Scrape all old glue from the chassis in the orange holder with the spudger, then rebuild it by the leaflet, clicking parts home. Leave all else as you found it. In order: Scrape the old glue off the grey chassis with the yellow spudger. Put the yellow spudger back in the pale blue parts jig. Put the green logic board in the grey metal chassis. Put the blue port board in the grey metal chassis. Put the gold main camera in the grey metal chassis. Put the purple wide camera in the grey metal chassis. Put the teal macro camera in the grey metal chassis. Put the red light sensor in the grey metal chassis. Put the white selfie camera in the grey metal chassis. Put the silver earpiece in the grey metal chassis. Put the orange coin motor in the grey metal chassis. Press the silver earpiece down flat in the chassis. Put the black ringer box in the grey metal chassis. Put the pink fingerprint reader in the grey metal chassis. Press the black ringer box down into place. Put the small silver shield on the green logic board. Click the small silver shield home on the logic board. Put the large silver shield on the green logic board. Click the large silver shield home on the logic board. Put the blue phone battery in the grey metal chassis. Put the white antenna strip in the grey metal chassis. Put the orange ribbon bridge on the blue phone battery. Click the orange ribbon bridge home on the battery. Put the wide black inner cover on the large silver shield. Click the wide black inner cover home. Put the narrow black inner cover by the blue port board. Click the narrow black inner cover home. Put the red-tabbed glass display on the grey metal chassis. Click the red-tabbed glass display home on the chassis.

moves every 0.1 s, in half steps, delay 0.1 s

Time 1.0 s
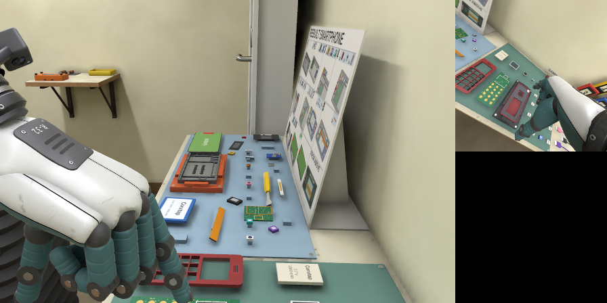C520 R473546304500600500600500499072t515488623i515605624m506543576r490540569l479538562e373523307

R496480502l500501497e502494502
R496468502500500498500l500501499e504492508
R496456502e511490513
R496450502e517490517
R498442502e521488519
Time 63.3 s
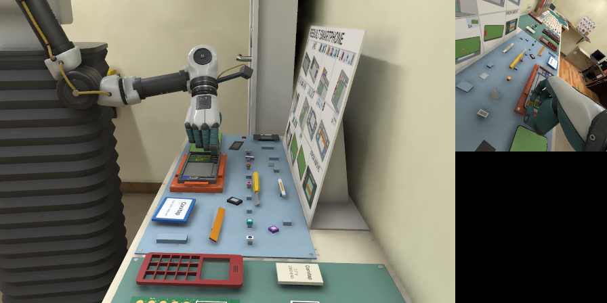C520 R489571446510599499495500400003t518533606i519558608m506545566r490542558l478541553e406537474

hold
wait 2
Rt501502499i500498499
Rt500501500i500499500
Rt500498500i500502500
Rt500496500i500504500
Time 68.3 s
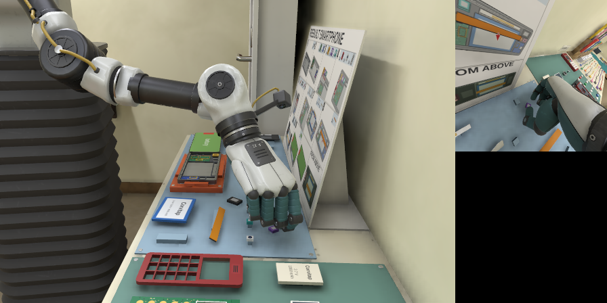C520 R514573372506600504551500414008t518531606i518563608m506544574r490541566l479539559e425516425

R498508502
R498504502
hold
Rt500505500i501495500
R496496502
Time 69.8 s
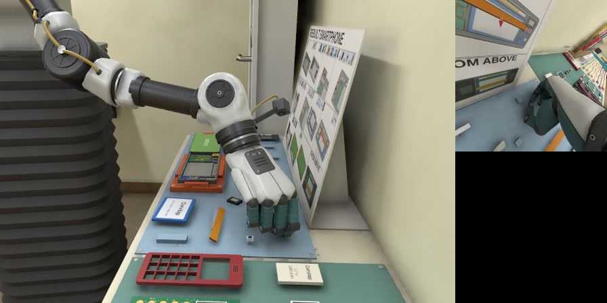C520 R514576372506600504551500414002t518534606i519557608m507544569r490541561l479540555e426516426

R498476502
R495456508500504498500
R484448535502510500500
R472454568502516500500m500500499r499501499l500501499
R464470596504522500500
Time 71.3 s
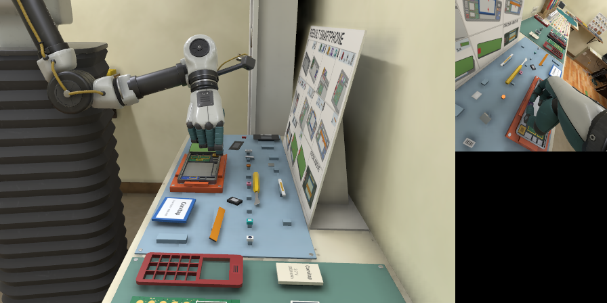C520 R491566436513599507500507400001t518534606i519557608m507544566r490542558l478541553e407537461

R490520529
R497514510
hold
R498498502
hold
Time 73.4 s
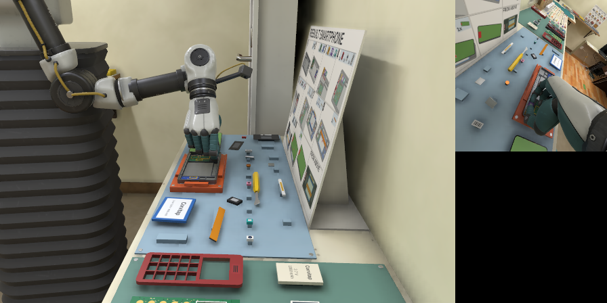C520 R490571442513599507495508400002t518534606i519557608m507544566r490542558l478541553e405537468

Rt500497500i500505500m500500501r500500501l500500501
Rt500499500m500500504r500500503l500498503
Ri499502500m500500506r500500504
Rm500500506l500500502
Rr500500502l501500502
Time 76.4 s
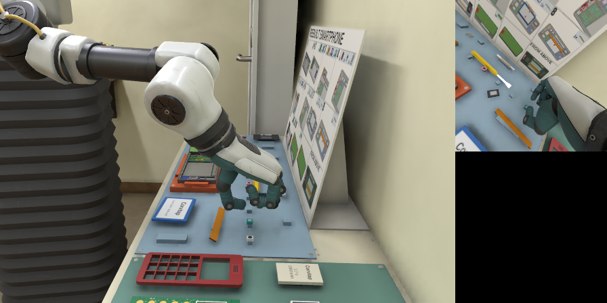C520 R505569375499600508598499518006t518532607i518562608m507544574r490540566l479539560e415505406

R496496502
hold
hold
hold
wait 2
R498498502500514500500
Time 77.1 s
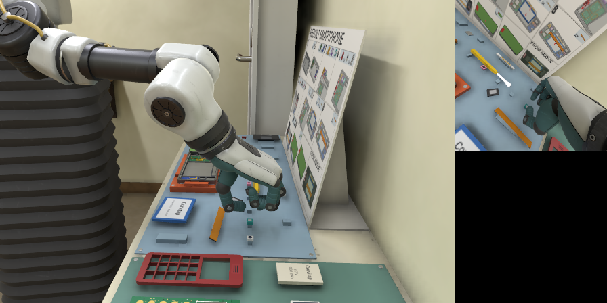C520 R505569375499600507598500518006t518532607i518562608m507544574r490540566l479539560e415505406

R498502502500526500500
R496504502500530500500
R498504502498530500500
R498512502498520500500
R498522504
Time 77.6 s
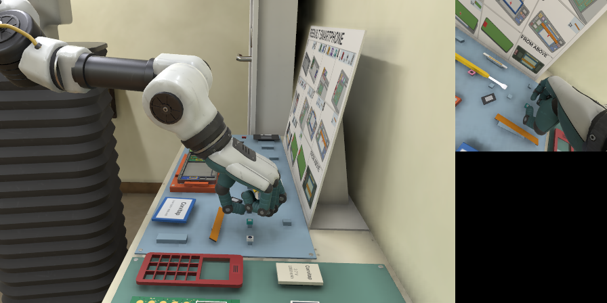C520 R505571375500600507600500494006t518532607i518562608m507544574r490540566l479539560e410510407

R498520502
R500508502
hold
Rt500505500i501495500
hold
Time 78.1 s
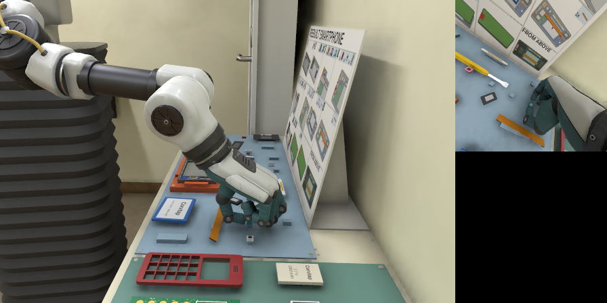C520 R506575374500600507600500494005t518533607i518561608m507544574r490540566l479539560e411510408

Ri501495500
Ri500495500
Rt500498499i500498499m500500499
Rt500500498i500497498m500500497r500500497l500500498
Rt500501498l501500497
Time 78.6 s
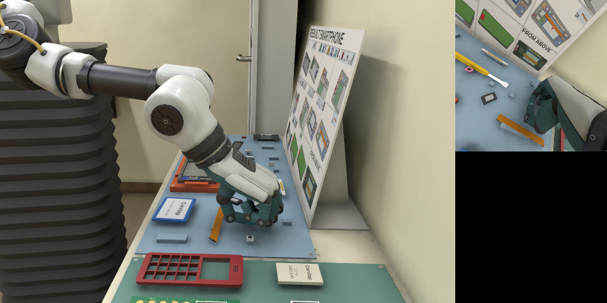C520 R505575374500600507600500494001t518534607i518557608m507544574r490540566l479539560e411510408

Rt500504498i500497499m500500497r500500497
Rm500500497r500500497l501500497
Rm500500497
Rm500500497r500500497l500500498
R498494502m500500497r500501498l500501498
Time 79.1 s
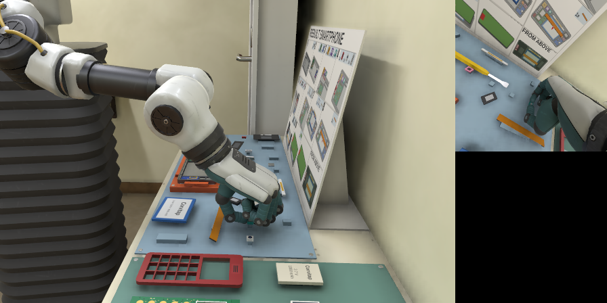C520 R505575375500600507600500494000t518535606i519556608m507544569r490540561l479539555e411510408

R498478502500498500500i501496498m500500497
R497462508500492500500
R490456535500474500500r500501499l500501499
R482462567502454502500
R477476588502442504500
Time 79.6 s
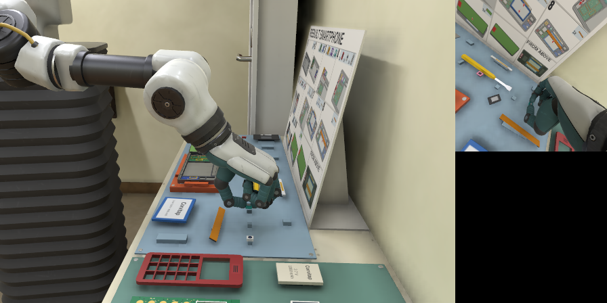C520 R504568379499600507600501507000t518535606i519556608m507544565r490541559l479540553e409509405

R478488592502436504500
R478494594502432504500
R480496589502432504500
R481498587502432506500
R481496585500434506500
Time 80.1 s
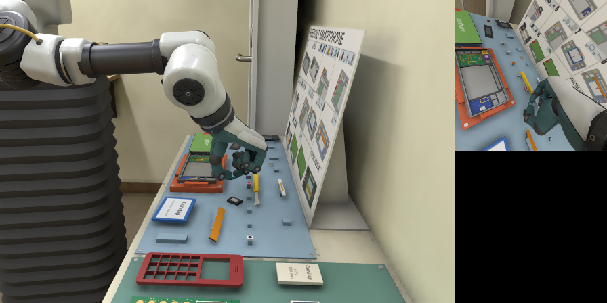C520 R498566404491599504575504566000t518535606i519556608m507544565r490542558l479541553e410510407

R480496589500432504500
R478496590500432504500
R478496594498434504500
R478496598498438504500
R478500590498448504500
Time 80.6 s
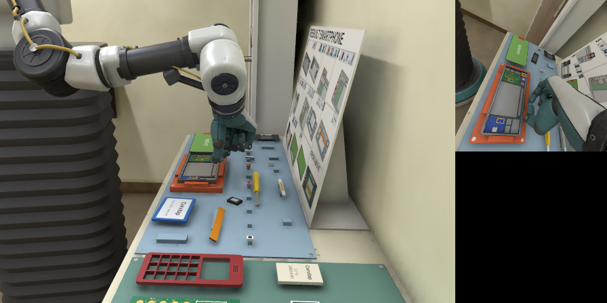C520 R492566428487599496523507597000t518535606i519556608m507544565r490542558l479541553e419518421

R481504577498460502500
R487512549500478502500
R492518525500490502500
R496512506500498500500
R498502502
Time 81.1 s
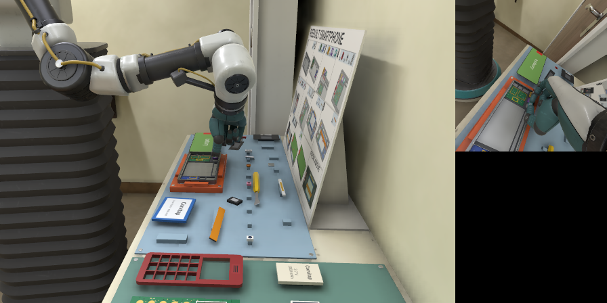C520 R490570439487599493503508600000t518535606i519556608m507544565r490542558l479541553e421522431

R498498500
hold
hold
Rt501503500m500501500
hold
hold
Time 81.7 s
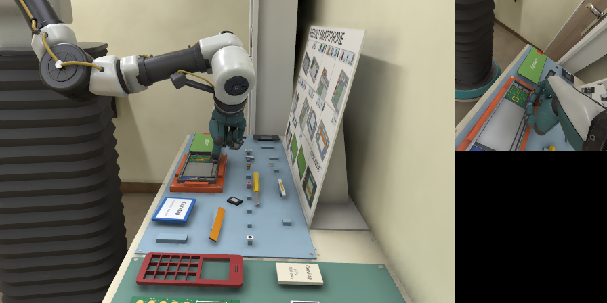C520 R490570439487599493504508600000t518535606i519556608m507544565r490542558l479541553e421522431

R498498502500504504500t501504498
R498500502501506508500
R498500502501506508500
R498500500
hold
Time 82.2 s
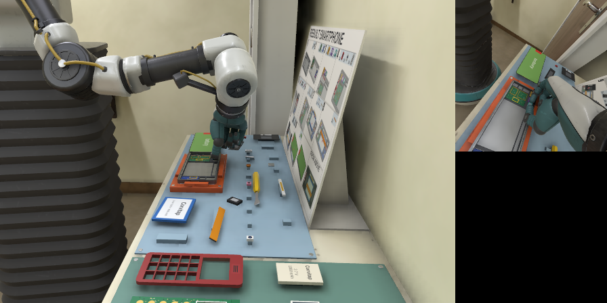C520 R489571439482598494507507599000t519535607i519555608m507545565r490542558l479541553e422522432

hold
hold
Rt500502499i500498499
Rt499500500i500499500
Rt500498500i500502500
Rt500496500i500504500
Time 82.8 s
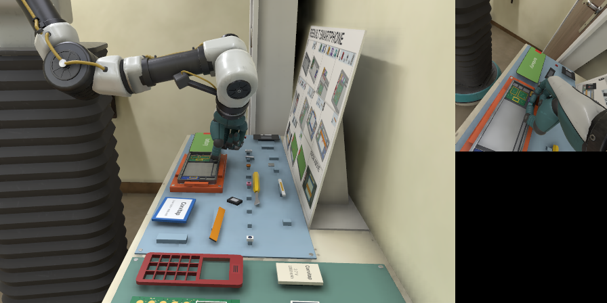C520 R489571439482598494507507599000t518535607i519555608m507545565r490542558l479541553e422522432

Rt500497500i499506500m500500501r500500501l500500501
Rt499499500m500499504r500499504l500499503
Rm500500506r500499504l500499504
Rm499500506r500499505l500499504
Rm499500504r500499503l501499503
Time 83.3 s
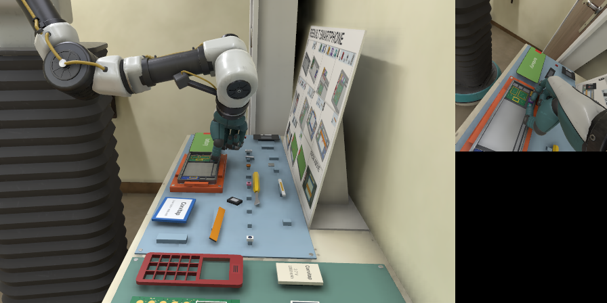C520 R489571439482598494507507599006t518532607i518562608m507544571r490540563l478539557e422522432

Rr500500502l500500502
Rm500500502r500500502l500500501
Rl500500501
Rm500500501
R498488504
R500474506
R508468528
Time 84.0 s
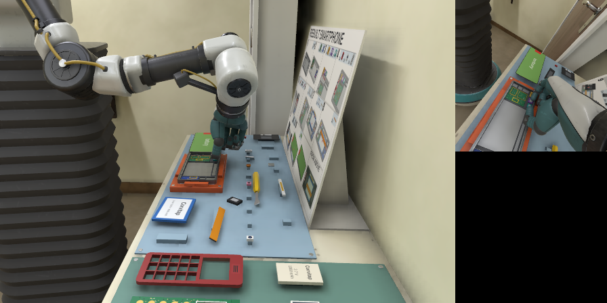C520 R490569440482598494507507599006t517532607i518562608m506544574r490540566l478539559e422521431

R518472561502502498500
R528482592504502496500
R535490606504500494500
R537496612503500492500
R535496612503500492500
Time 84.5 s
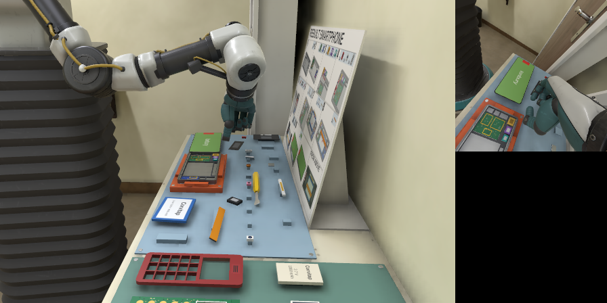C520 R498566462486599497508504600006t517532607i518562608m506544574r490540566l478539559e428524447

R533496608503500492500
R533496604503500492500
R530500596504500494500
R525506583504500494500
R518514557
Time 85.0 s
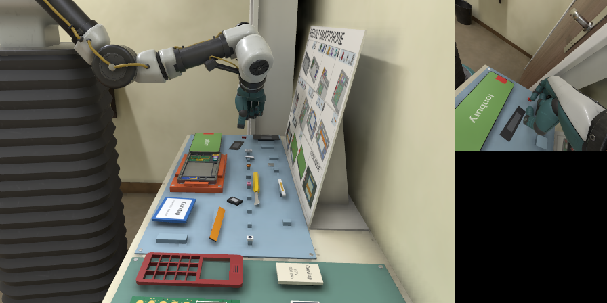C520 R506566487491600500508501600006t517532607i518562608m506544574r490540566l478539559e433522464

R508520530
R501518508
hold
hold
hold
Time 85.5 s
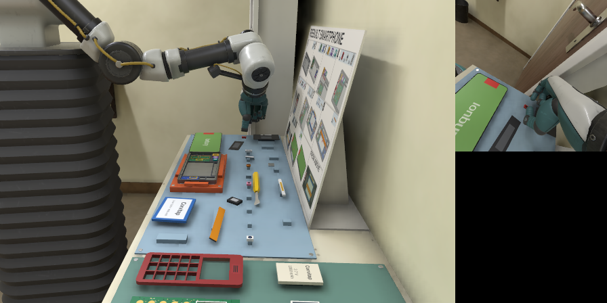C520 R508570492493600500508500600006t517532607i518562608m506544574r490540566l478539559e434521469

hold
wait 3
R498508502500504500500
R498516500500508500500
R498520500
R498518500500504498500
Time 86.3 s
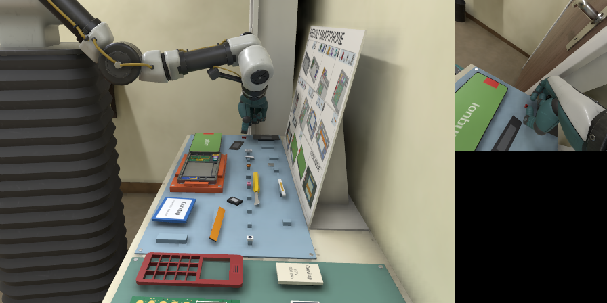C520 R508572492492600501511500599006t517532607i518562608m506544574r490540566l478539559e434521469

R498514502
R496508502
hold
Rt500505500i501495500
hold
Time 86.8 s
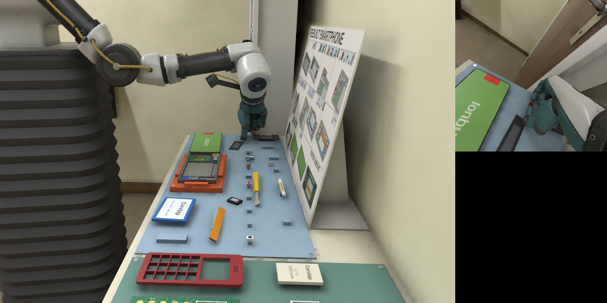C520 R508576492493600501513500599006t517532607i518562608m506544574r490540566l478539559e433522469

Ri500495500
Ri500495500
Ri500495500
Rt500497499i500499499
Rt501500498i501498498m500500499r500500499l501500499
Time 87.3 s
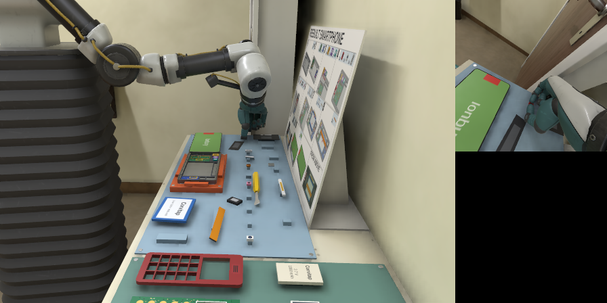C520 R508576492493600501513500599000t517536607i519555609m506544574r490540566l478539559e433522469

Rt501502498m500500497r500500497l501500497
Rt500503499i500496499
Ri500496499m500500497r500500497l500500497
Rt500503499m500500497r500500497l500500498
R498498502m500500497l500501498
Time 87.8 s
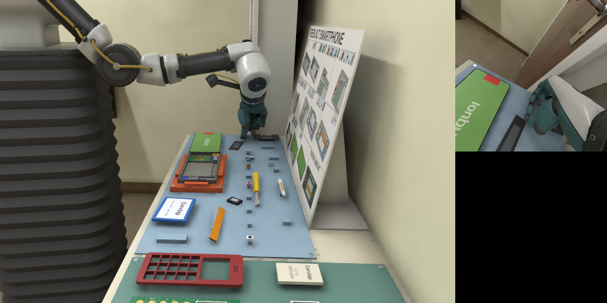C520 R508576492493600501513500599000t518535606i519554608m506544570r491540562l479539556e433522469

Rm500500497r500500497l500501498
R498496502m500500497r499501498
R498480502
R496462498498498500500r500501499l500501499
R481450477498498502500
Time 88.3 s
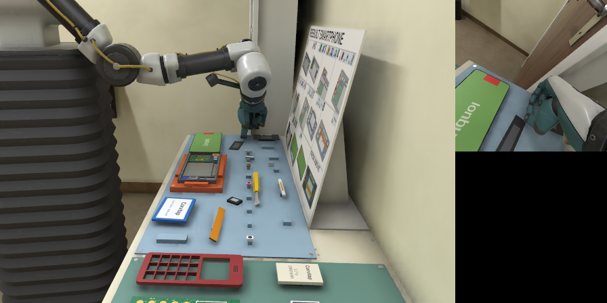C520 R508575492493600501512500599000t518535607i519554608m506544566r490541559l479540554e433522469

R463452454498498502500
R447470427496496504500
R436486412496494504500
R430496404494494506500
R430498406494494506500
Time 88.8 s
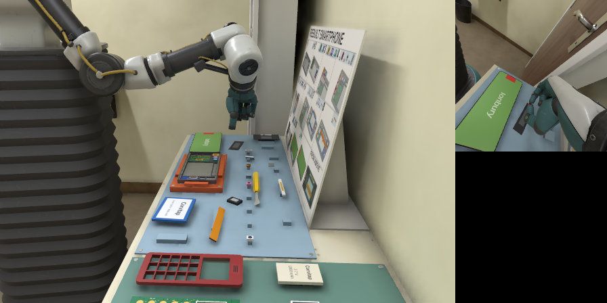C520 R498566478491600498509503600000t518535607i519554608m506544566r490541559l478541553e425528458

R430498408494494504500
R432498412496496504500
R441502424496496504500
R454506439
R472514462
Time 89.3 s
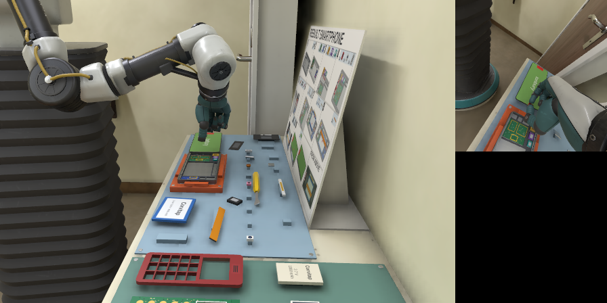C520 R480566454488599493504508600000t518535607i519554608m506544566r490541559l478541553e411529433

R487518485500500502500
R494512496
hold
R500498502
hold
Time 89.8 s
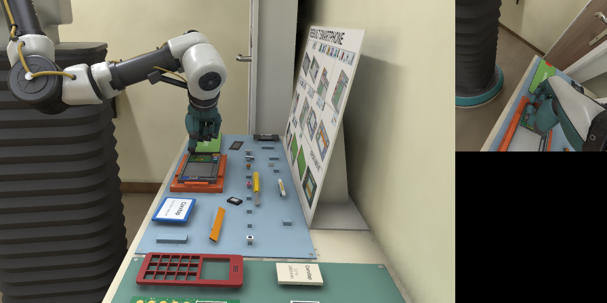C520 R476570448487599493504508600000t518535607i519554608m506544566r490541559l478541553e407528428

hold
hold
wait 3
R500500502
R500504502
R500504502
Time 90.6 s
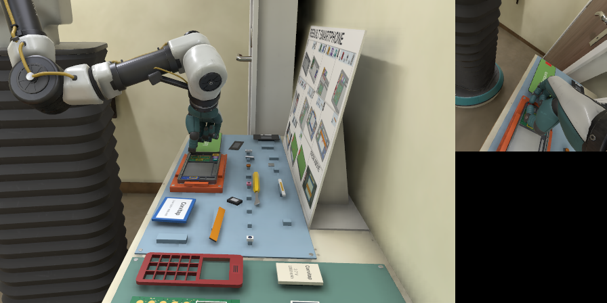C520 R476571448487599493504508600000t518535607i519554608m506544566r490541559l478541553e407528428

R500502502
hold
hold
hold
Rt500502499i500498499
Rt500500499i500499500
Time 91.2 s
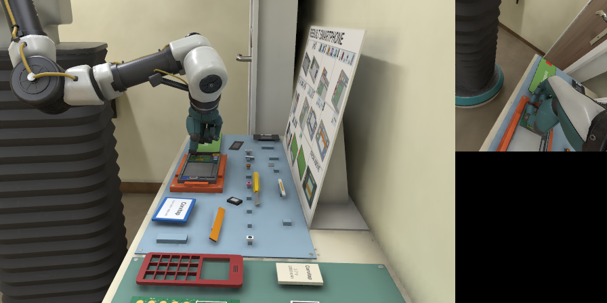C520 R477571448487599493504508600000t518535607i519554608m506544566r490541559l478541553e407528429

Rt500498500i500502500
Rt500495501i499505500
Rt500496500
R498498502t500499500
Rt500502500
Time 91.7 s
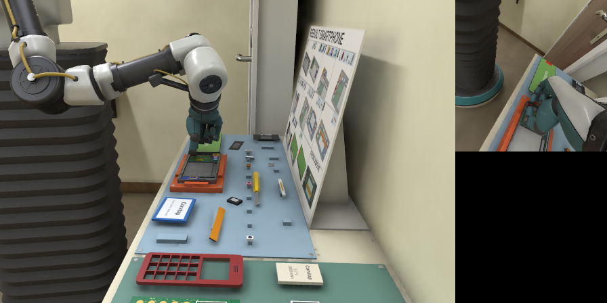C520 R477571448487599493504508600005t518531607i518558608m506544566r490541559l478541553e407528429

hold
hold
Ri500503500m500500502r500500502l500500502
Ri500502500m500500505r500499504
Rr500499504
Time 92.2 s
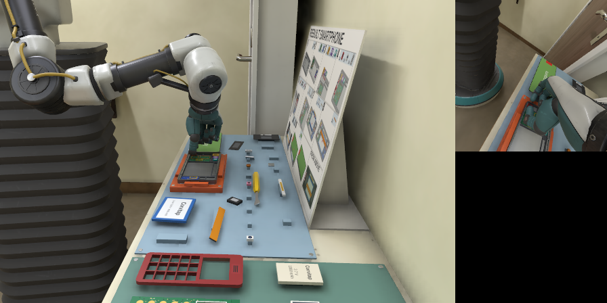C520 R477571448487599493504508600004t517533607i518560608m506544568r490541561l478541554e407528429

Rm500500505r500500504l500500502
R500488498500502500500m500500502r500500502
R501470492500504500500m500500502r500500502
R510464465500516498500t500499500i500502500m500500502r500500502l500500502
R523476426500534498500l501498503
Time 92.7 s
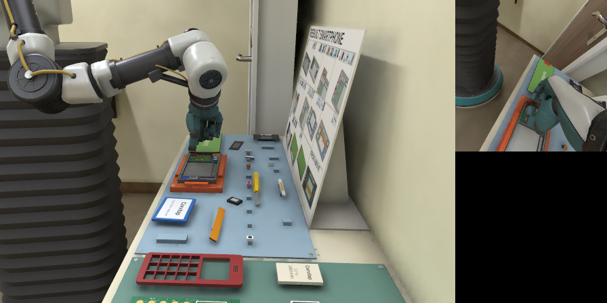C520 R478567445487599493509508599005t518533607i518561608m506543573r491540565l478541557e407525424

R531488396502550498500
R535494386504560496500l500499501
R537496381502568496500l500500501
R535496386502570496500
R533496390500572494500
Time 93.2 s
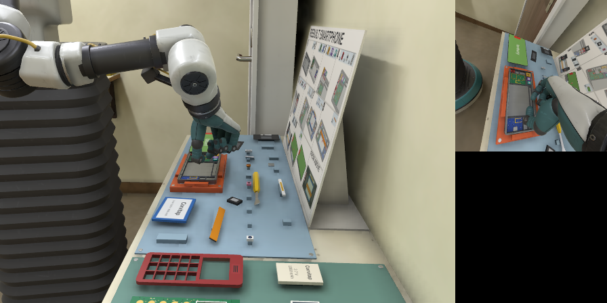C520 R487566415488599503560505580006t517532607i518563608m506543574r491540566l479539560e402511404

R531498394500570494500
R531498392498570494500
R533498392498572496500
R533498390498570496500
R535498386496566496500
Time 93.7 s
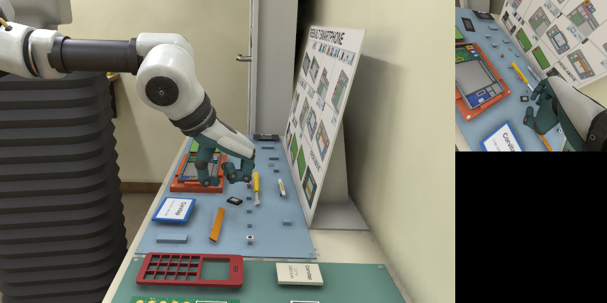C520 R496566389494600508595503532006t517532607i518563608m506543574r491540566l479539560e400504399

R533500392496558496500
R530502408496546496500
R522506432496530498500
R514514461498516500500
R505516488
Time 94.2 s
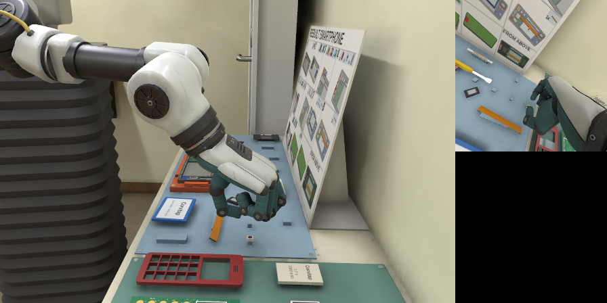C520 R504567364500600508600500491006t517532607i518563608m506543574r491540566l479539560e411504403

R500506500
hold
hold
hold
hold
hold
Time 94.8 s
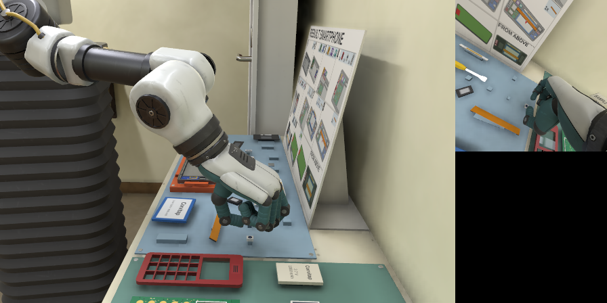C520 R504569363500600507600501490006t518532607i518563608m506543574r491540566l479539560e416504405

R496496504
hold
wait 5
R498504502500492498500
R500514504500486498500
R500518506
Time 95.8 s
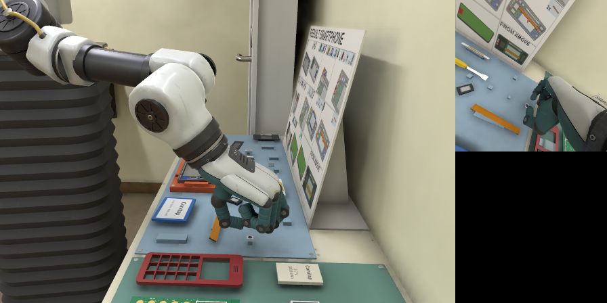C520 R504571362500600507600500495006t517532607i518563608m506543574r491540566l479539560e419503407

R498514506
R496508504
R496502504
R496498504
Rt500505499i500495500
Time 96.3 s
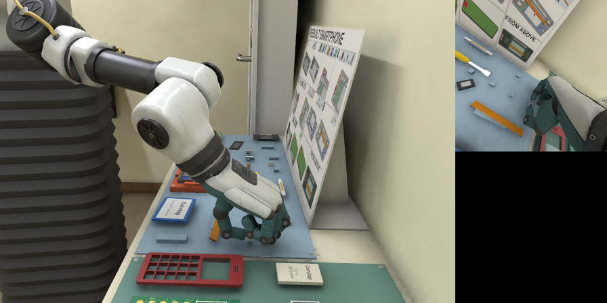C520 R505574363500600507600500496006t518532607i518563608m506543574r491540566l479539560e422503409

hold
Ri500495500
Rt500502500i501495500
Ri501495500
Rt500498499i500498498l500500499
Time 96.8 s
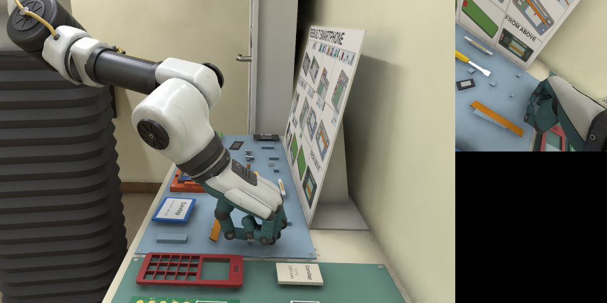C520 R505574363500600507600500496000t517536607i519557609m506543574r491540566l479539560e422503409

Rt500501498i500498497m500500497r500500497l500500497
Rl501500497
Rt501504498i501497499m500500497r500500497
Rt501504499m500500497r499500497l501501498
Rm500500497l500500498
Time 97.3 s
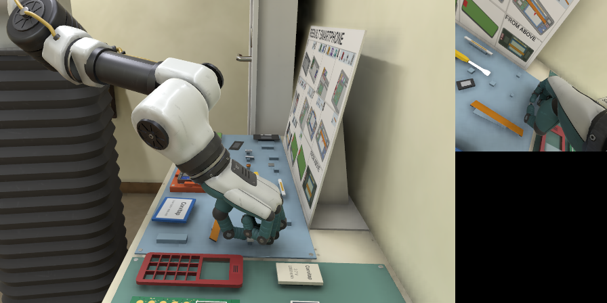C520 R505574363500600507600500496000t518535606i519556607m506543570r490540562l479539556e422503409

Ri500497499m500500497r500500497l500500498
Rm500500497l500500498
R496484502
R496466502m500501498r500501499l500501499
R491458515
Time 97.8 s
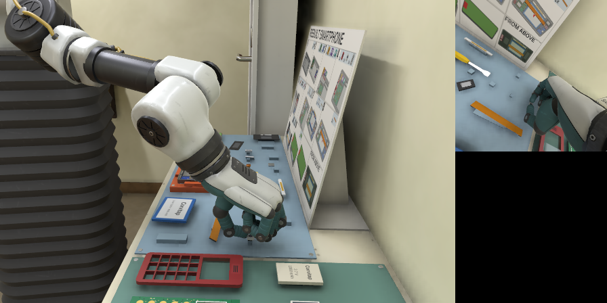C520 R505571362500600507600500496000t518535606i519556608m506544566r490540559l479540554e420503407

R485464541
R482474557500500502500r499501499l500501499
R478480572502500502500
R474488594502500502500
R467496614504500502500
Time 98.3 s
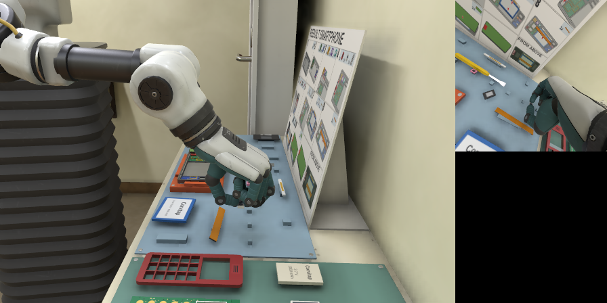C520 R500566378499600507600501496000t518535606i519556608m506545565r490542558l478541553e401506400

R466496624504500504500
R468496622504500504500
R468496622504500504500
R468498622504500504500
R468498622504500504500
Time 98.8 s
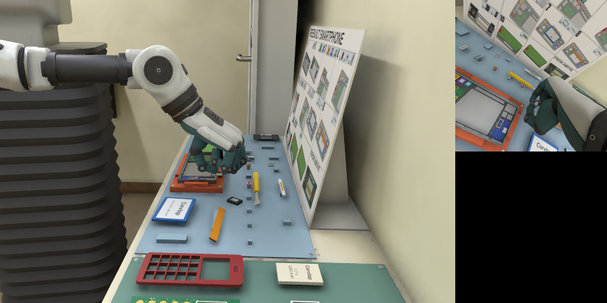C520 R492566407496599510600504496000t518535606i519556608m506545565r490542558l478541553e390510401

R468498620504500504500
R467496618504500504500
R469498614
R474500602502500502500
R479506581
